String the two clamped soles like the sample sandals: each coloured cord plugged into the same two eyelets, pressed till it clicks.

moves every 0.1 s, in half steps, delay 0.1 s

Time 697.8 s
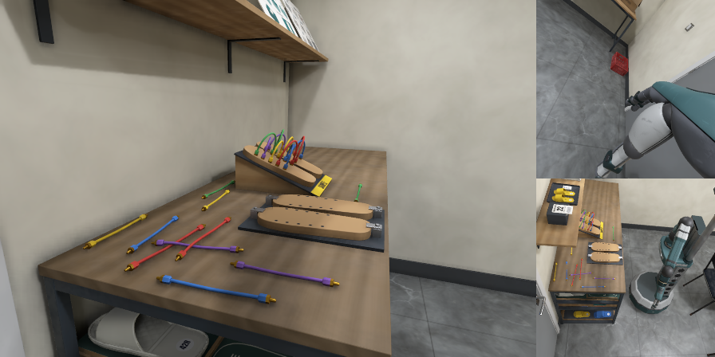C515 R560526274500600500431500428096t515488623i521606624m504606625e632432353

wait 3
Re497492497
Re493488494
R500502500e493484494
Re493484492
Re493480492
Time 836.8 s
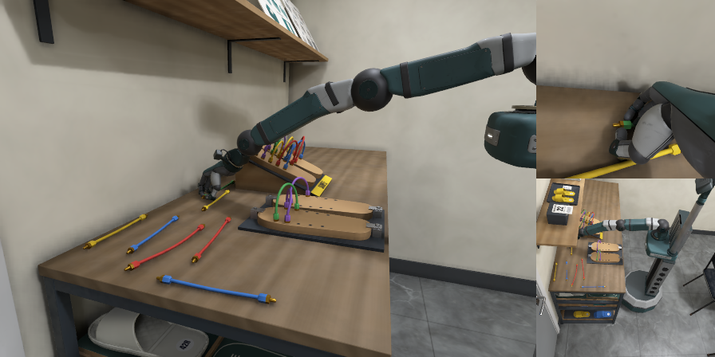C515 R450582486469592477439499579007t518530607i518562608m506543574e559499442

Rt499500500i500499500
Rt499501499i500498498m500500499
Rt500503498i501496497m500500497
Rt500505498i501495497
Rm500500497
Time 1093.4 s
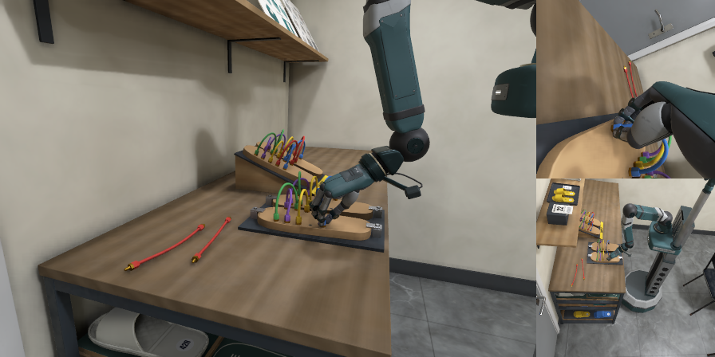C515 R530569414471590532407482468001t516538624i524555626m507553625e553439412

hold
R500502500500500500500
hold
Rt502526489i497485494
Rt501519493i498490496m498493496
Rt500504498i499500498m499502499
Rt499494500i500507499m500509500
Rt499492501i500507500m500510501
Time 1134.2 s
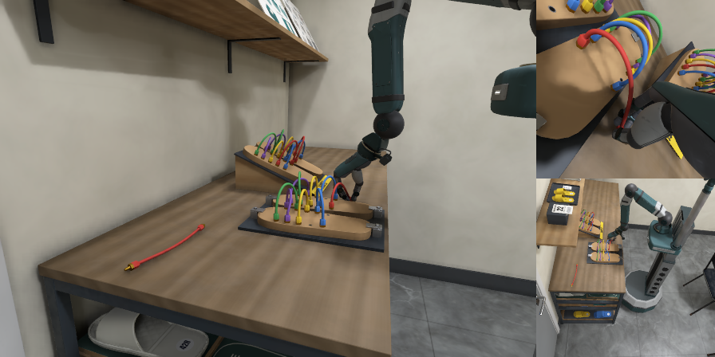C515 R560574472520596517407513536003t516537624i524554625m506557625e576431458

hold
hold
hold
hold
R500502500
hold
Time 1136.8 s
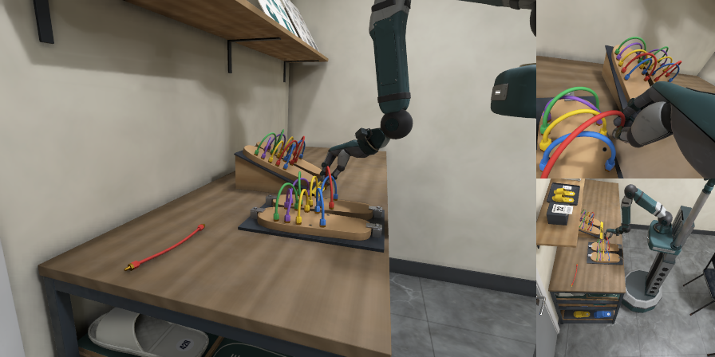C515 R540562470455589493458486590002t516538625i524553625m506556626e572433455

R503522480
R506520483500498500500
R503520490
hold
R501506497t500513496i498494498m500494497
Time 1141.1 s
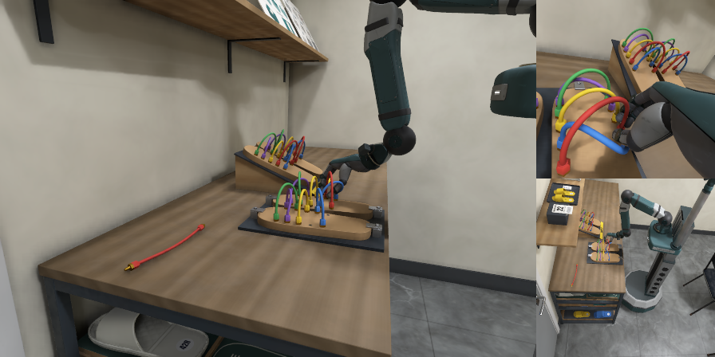C515 R541569465455589492456485588013t516535623i524562625m506564625e569441454

R506492500t499490501m500499500
R513472501500502500500t499491502i500502501
R514452503501500497500t498492501i500501500
R510438505506496493500t498495501i500499500
R502434506510488486500t499498500
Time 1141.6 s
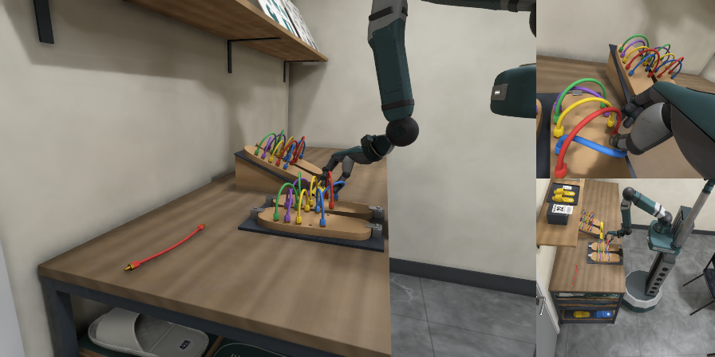C515 R544560466457590493455485588023t515525625i523564625m506563625e572431453

R494436507510482481500t499501500
R488436509512480481500t501505500
R490438508514478480500t501506500
R491452505511482483500
R496476501
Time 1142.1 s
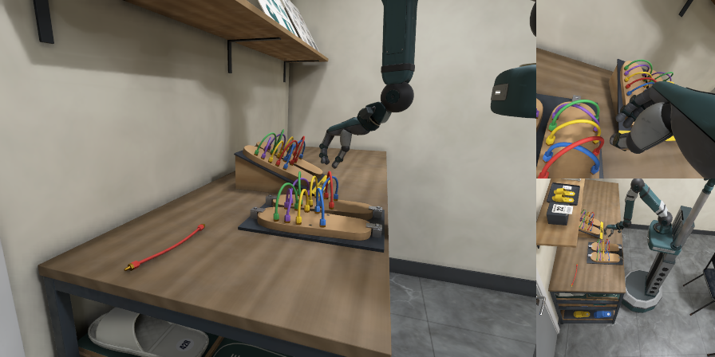C515 R542545468473596498438485577018t515530625i523562625m506563625e582411446

R498494501
hold
hold
R491506465495500510500t500499500i500502500m500501500
R482512430490500519500
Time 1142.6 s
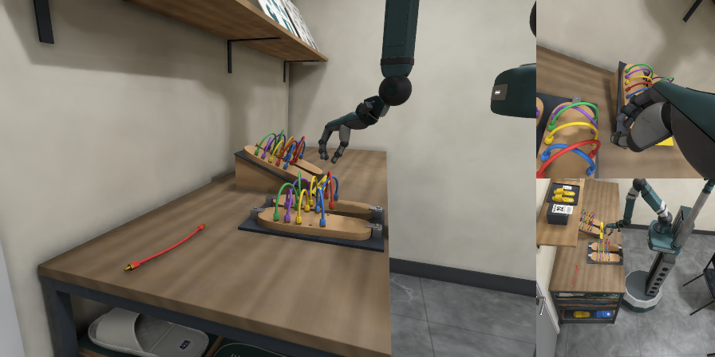C515 R542544467473596498438485577017t515530625i523562625m506563625e582410445

R478514412487500522500
R476514413486498525500
R479514414484498525500
R478518418482496521500
R481532432487496516500
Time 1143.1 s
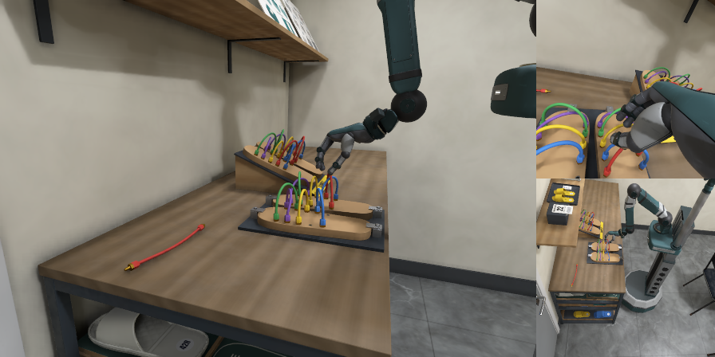C515 R536547445454588485440482578019t515530625i523564625m506564625e570419438

R487546454490496512500
R493554475
R494556489
R494550496
R492540496500498500500
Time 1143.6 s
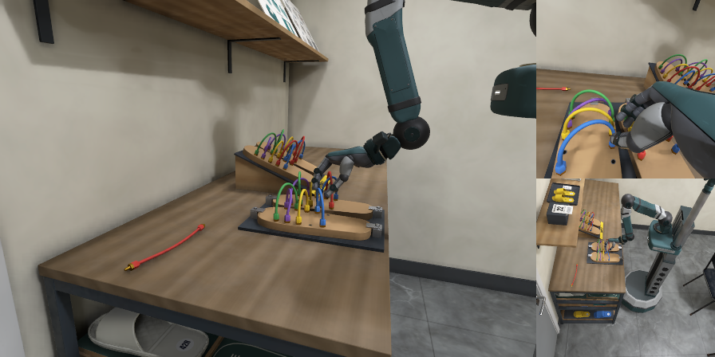C515 R532561436449583479440483578019t515530625i523564625m506564625e559438435

R490536495
R490532497500498500500
R495520498
hold
hold
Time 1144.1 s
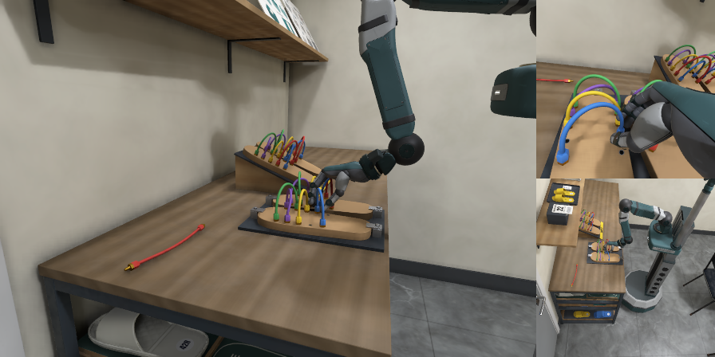C515 R531567435449583478439482577019t515530625i523564625m506564625e557445434

hold
R499500503t500507500i500495500m500495500
R500500504
Rt500507500i500495500m500495500
Rt500507500i500495500m500495500
Rt500501499i500495500m500495500
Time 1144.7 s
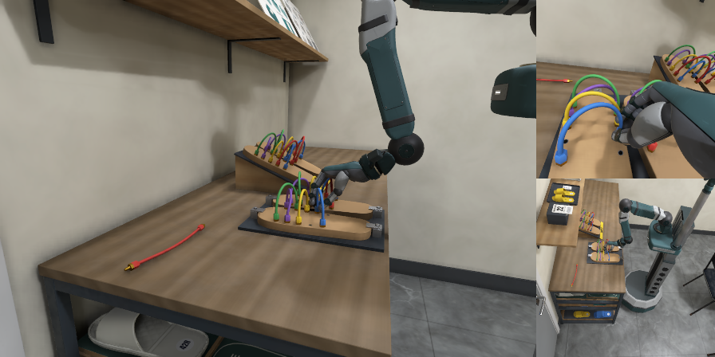C515 R531567435449583478439482577008t515536625i524559626m506558626e557445435

Ri500494500m500495500
R500502500i500494500m500500499
R502506499501500504500i500494499
R504510499501500508500i500493498
R504516500t500505499i499497499m500497499
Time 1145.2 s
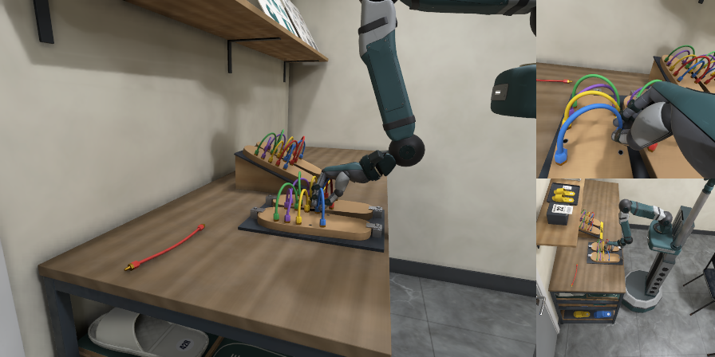C515 R531568435447582479439481577005t515534625i524552626m506557625e557446435

R505520502501502502500t501514496i498494498m500493498
R503518501500500500500t502523491i496489495m499489495
R500518500t502528488i495485494m499487494
R499518498i495485493m499487493
R503520497
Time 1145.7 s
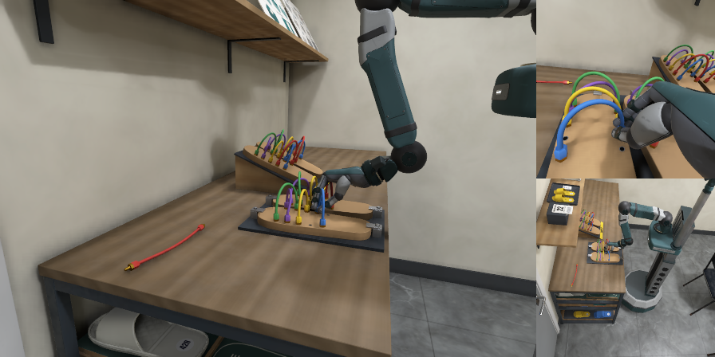C515 R531569435445581480440478577001t517538624i523553626m505556625e556450435

R503520497
R501520497
R501520502
R503520508
R507520506
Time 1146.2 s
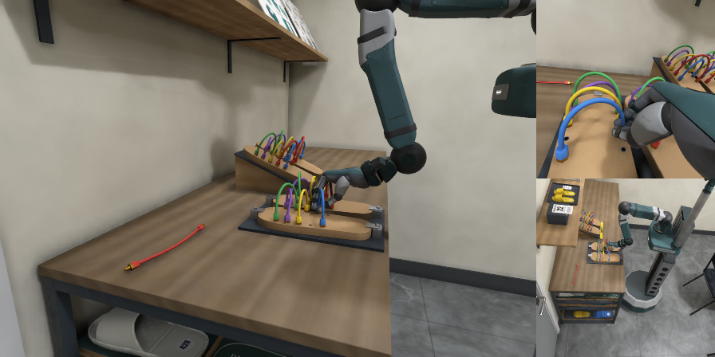C515 R530570435444581480440478577000t518539624i522552626m505555624e556450435

R512520504
R513520500
R511520496
R508520499
R505518502
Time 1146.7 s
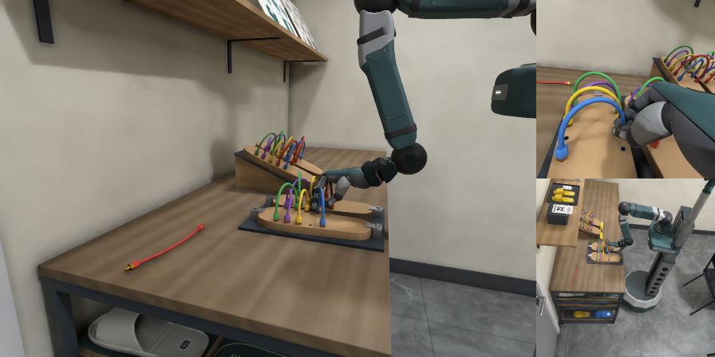C515 R530570435444580480440478577000t519540623i523553626m505556624e555451435

R505508502
R505498502
R505498502
hold
hold
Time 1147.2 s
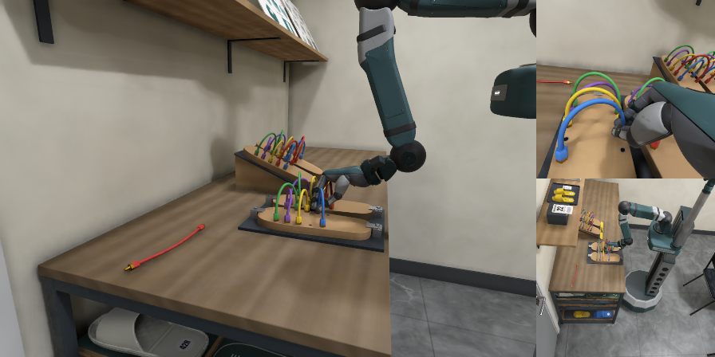C515 R530569435445581479440479577000t519539624i522553626m505556624e556449435

R505500502t500522490i498486494m500489495
R505496502t498510496i500496498m500496498
R512478504499502498500t497497499i501506499m501504500
R517456506501502497500t496492501i501511500m501507501
R514438510508496493500t496492501i501511500m501508501
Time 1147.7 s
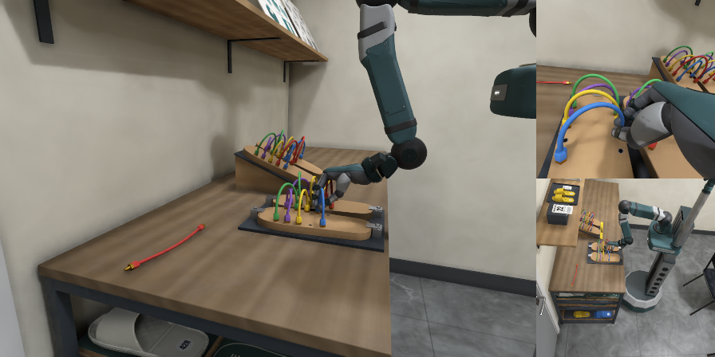C515 R532567436446582480440480578003t517538623i523556625m505557624e556448435

R503438509513490484500i501508500m501505501
R492446507518484480500i500502500m501501500
R489452504520482478500t500499500i500499500
R489454504520480478500
R491458505518480480500
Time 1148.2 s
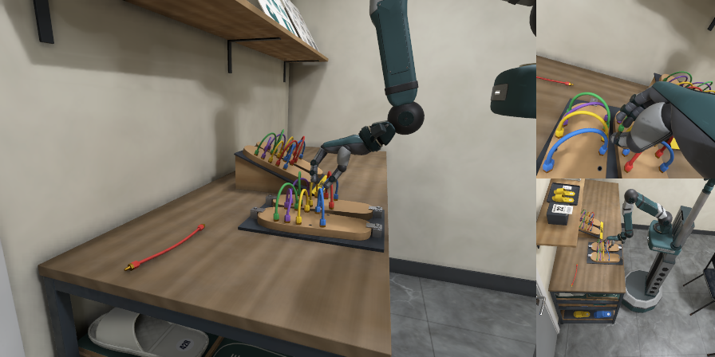C515 R532551438463592487427480565017t515530625i524563625m507563625e566421432

R492474503510488488500
R496490501
hold
R500500500500500500500
hold
Rt500496501i500506502m499497497
Rt500483502i498520503m498486485
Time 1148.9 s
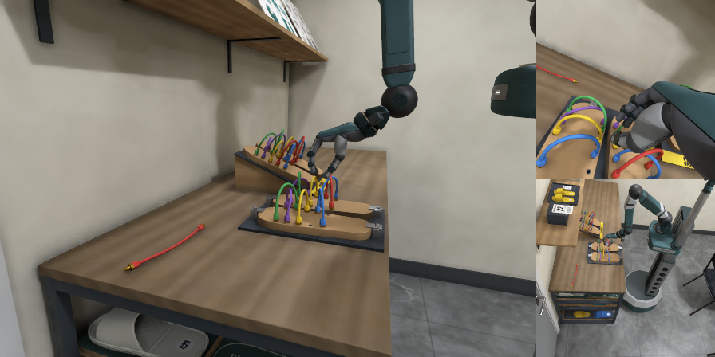C515 R531547439469595490422481560017t515530625i524563625m507563625e569416431

Rt500468501i497533501m499480467
Rt501464498i494534497m500485457
Rt500473496i494524495m501496468
Rt500485497i494512497m501501483
Rm500501493
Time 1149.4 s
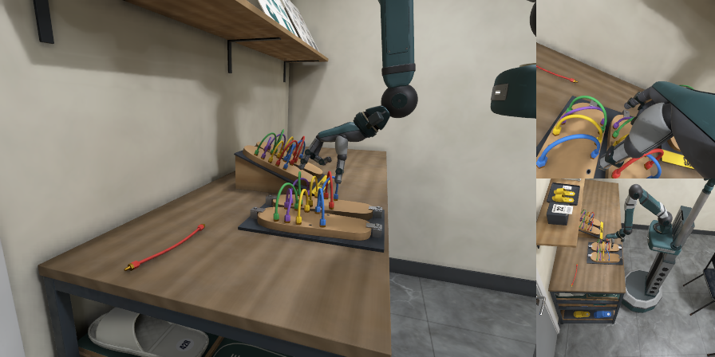C515 R531548439469595490422481560063t515494625i519601625m506543581e569416431

hold
R491502499500498500500t500510501i499494502
R451506495500492496500t501516500i500488501
R409508489499488492500t500516498i500487501
R386508485498486490500t500512493i500489497
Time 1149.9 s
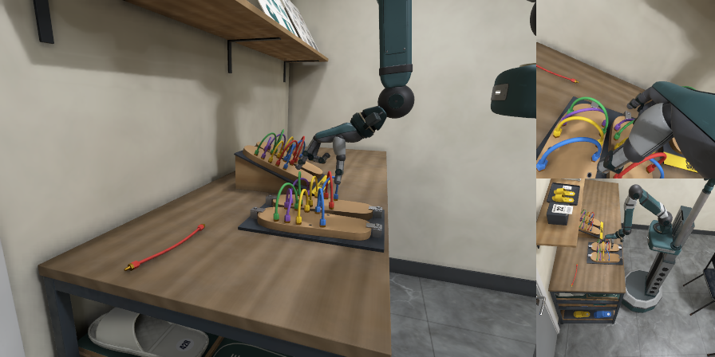C515 R527548438471595489421482558060t515497624i515599626m506544574e569416430

R382504482498486490500t500513485i500489489
R385500483498488490500t501510485i501488482
R383500484499490492500t501511489i501490485
R383502484499490492500t501510495i501491492
R385506483499490492500t500507498i501490498
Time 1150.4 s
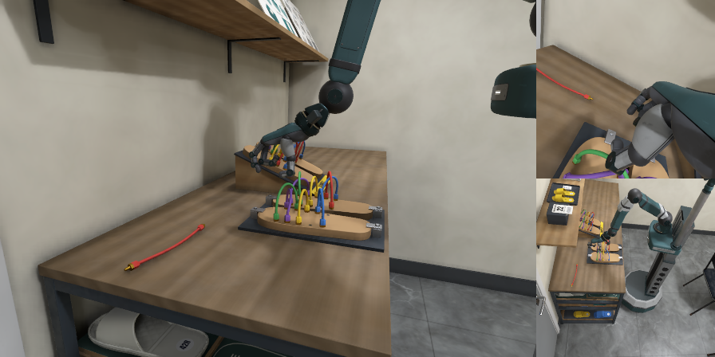C515 R494550434482597485413491548027t516518607i516577608m506544574e563422422

R390520485499490492500i500495500
R394538486499492492500i500495500
R406560488500494494500i500497500
R421578489500494496500
R446586492501496497500t501503500
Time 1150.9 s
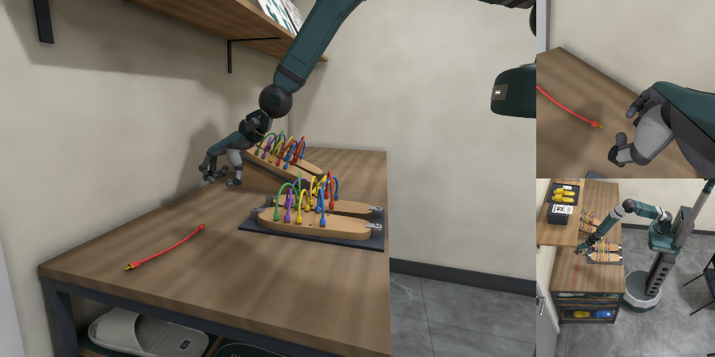C515 R466560430492598483409499541017t516524606i517568608m506544574e553444420

R469582497t500501500i500498499
R487552500500500500500t501504499i501495498m501500498
Rt500501500i500498500m501500500
Rt501505499i501495499m500500498
R503500501t500500501i499502501m500500501
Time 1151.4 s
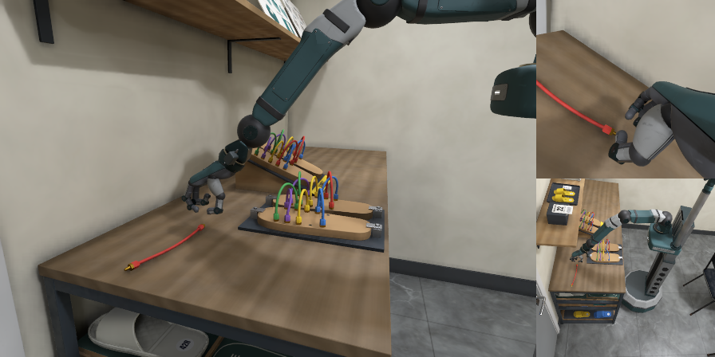C515 R460573429494598483408501539012t517527606i518565607m507544573e551457420

R500502500501498502500
R497512491506490500500m500500502
R494522483511482496500
R494532483511482496500i500501500
R497536486509486497500
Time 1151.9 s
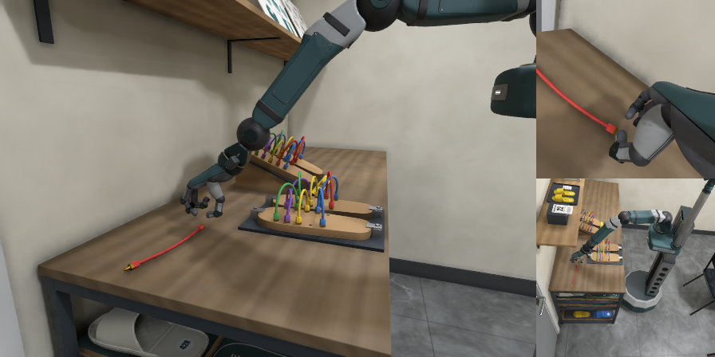C515 R459575427496599487406500533013t517527606i517566607m506544574e550460419

R499532492
R499522498502498499500
R500512500
hold
hold
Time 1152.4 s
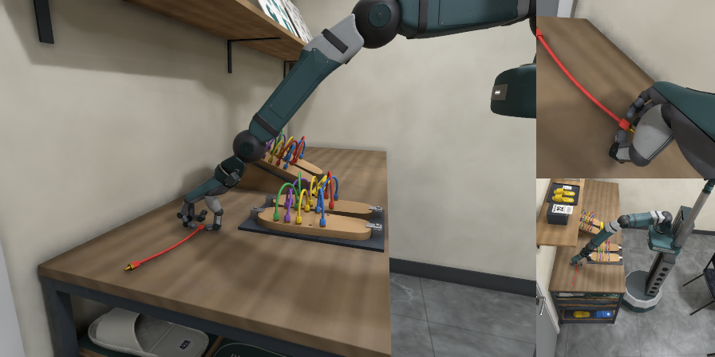C515 R459582426498600491404501527013t517527606i517567607m506544574e550467418

Rt500505500i500496500
hold
Ri500496500
Ri501496500
Ri501496500
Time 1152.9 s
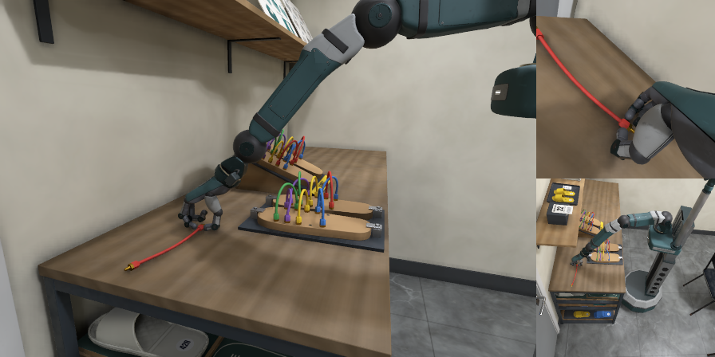C515 R459582426498600491404501527007t517531606i518563607m506544574e550467418

Rt500497500i500496500
Rt500496500i500496500
Ri500496500
Ri500496501
Ri500496501
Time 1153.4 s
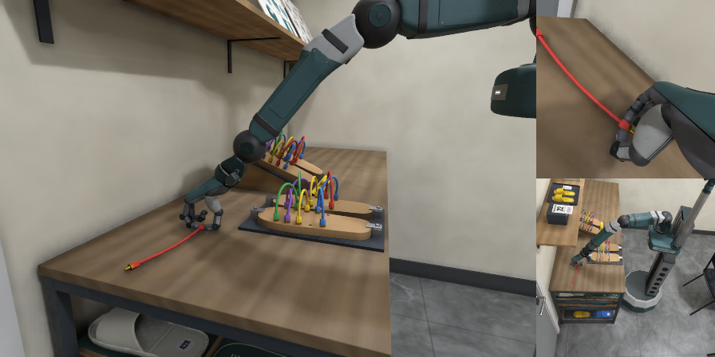C515 R459582426498600491404501527007t517529606i518558607m506544574e550467418

Ri500496500
Ri500495500
Rt500501500i500499500
Rt501504499i501498499m500500498
Rt501506498i501497497m500500497
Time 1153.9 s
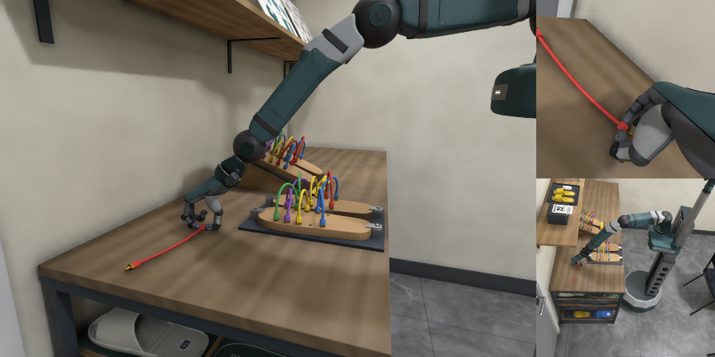C515 R459582426498600491404501527005t517529606i519554608m506544574e550467418

Ri501496497m500500497
Rt500505498i500494497m500500497
Ri501494497m500500497
Ri501494498m500500497
Rm500500497
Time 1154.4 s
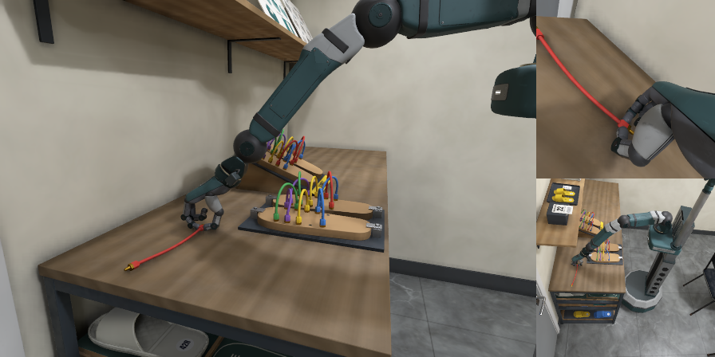C515 R459582426498600491404501527002t518533606i519555608m506544569e550467418

hold
R500494500500500500500m500500497
R500476500
R504450494t500501498m500500497
R514422486500498500500
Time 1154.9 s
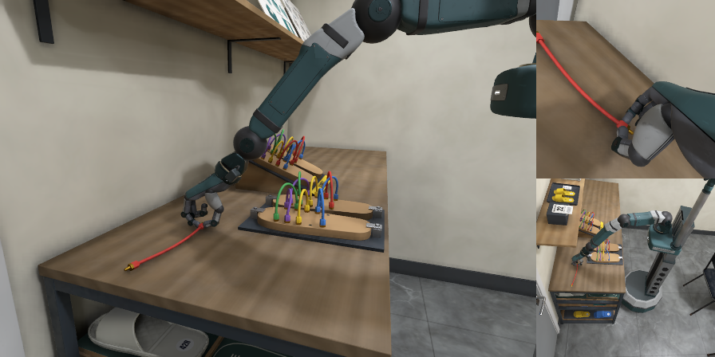C515 R460577425498600491404501527001t518533606i519555608m507544565e550461417

R520406480500496500500t500502499i502493496m500501498
R523404475500496500500
R520406469500494500500
R519406459502492499500
R519408448503488501500
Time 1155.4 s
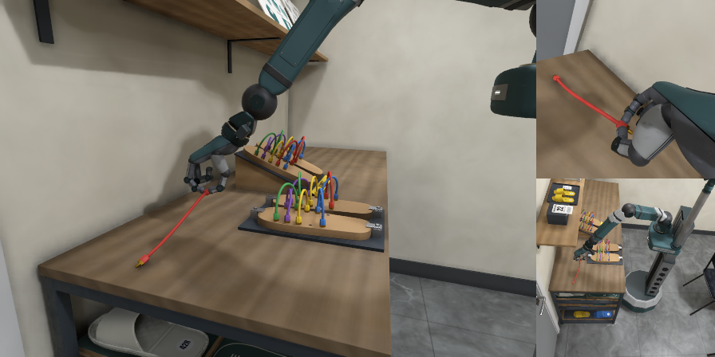C515 R465552418498600491402500522001t518533607i520554608m507545563e555436414

R518412438503486501500
R515416431503484501500
R513416427503484501500
R522422428503482501500
R538428430504482499500
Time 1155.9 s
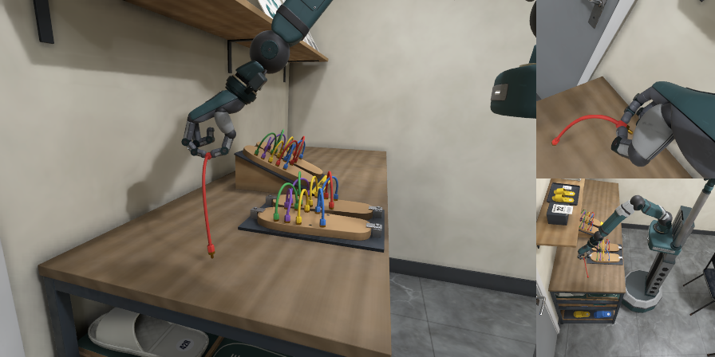C515 R469532402496600494401497510001t518533607i520554608m507545563e562420407

R562442438505484496500
R585464454504486492500
R600484471502490489500
R608492492503494486500
R610494508503496484500
